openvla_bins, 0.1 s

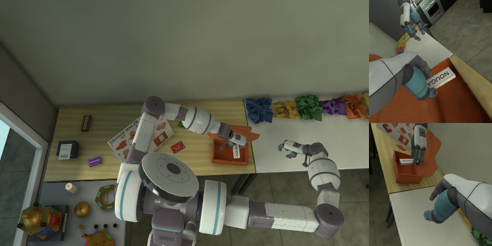R 652 192 1723, -6 42 90, -69 -67 27, 23, tips 22 28 153, 22 88 154, 9 54 93. L 353 154 1784, 3 38 93, -100 -5 5, 35, tips 22 -27 153, 29 -83 154, 6 -81 154. Base. Camera 2578, -1 -47 -88

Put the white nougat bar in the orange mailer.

128 128 128 128 128 128 50 128 128 128 128 128 128 128 128 128 129 128 128 128 128 128 43 128 128 128 128 128 128 128 128 128 128 128 128
